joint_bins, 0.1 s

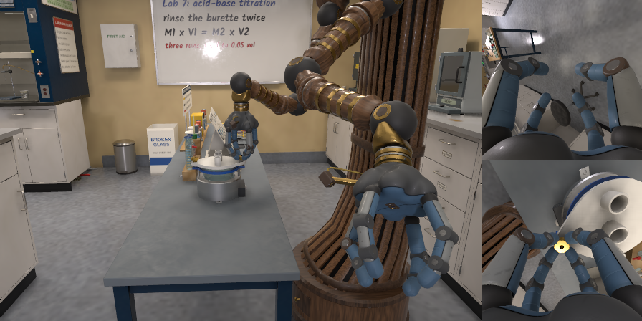R joints -28 23 -13 90 6 -112 110, 560 138 159, 0 0 -100, 39 -92 0, 23, tips 0 -21 178, 21 0 178, 0 22 178, -22 0 178. L joints 24 58 90 77 -21 -48 -2, 440 1034 218, 30 68 -67, 54 -70 -46, 70, tips 0 45 179, 45 0 179, 0 -45 179, -45 0 179. Torso joints 483. Base. Camera 707 1437 522, -11 -95 -28, -99 11 -1

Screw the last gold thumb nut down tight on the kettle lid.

122 128 136 128 125 127 164 12 128 123 130 136 126 133 130 135 132 121 130 132 128 128 128 128 128 128 128 92 128 128 128 128 128 128 128 128 128 128 128 128 128 128 128 128
